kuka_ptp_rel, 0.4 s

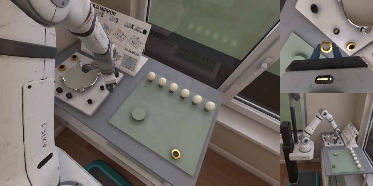R joints -26 35 113 0 32 63, 501 218 87, 1 0 -100, 59 80 0, 39. Torso joints 480. Base. Camera 205 -106 671, 50 26 -82, 56 -82 8

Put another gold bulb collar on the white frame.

PTP_REL {A1 -4.99, A2 3.44, A3 -3.78, A4 -0.05, A5 0.33, A6 5.04}
GRIP(0.9)
